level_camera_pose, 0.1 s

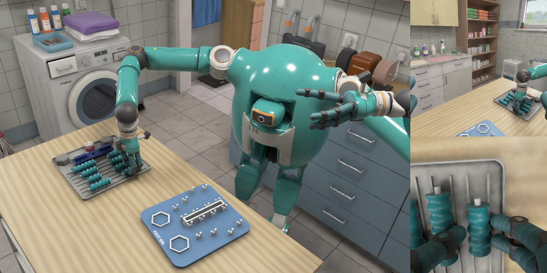R -247 821 997, -5 100 6, 65 8 -75, 25, tips 0 -22 146, 12 20 146, -12 20 146. L 254 402 728, -100 7 1, 2 3 100, 126, tips 0 75 145, 12 -74 147, -12 -74 147. Base. Camera 855, 2 56 83, 100 -3 0
R438705499495600506565508425025t500500500i500500500m500500500 L563600432400507501502503600126t500500500i500500500m500500500 B500500500

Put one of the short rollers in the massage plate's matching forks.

R438705499495600506565508425017t500505500i500496500m500496500
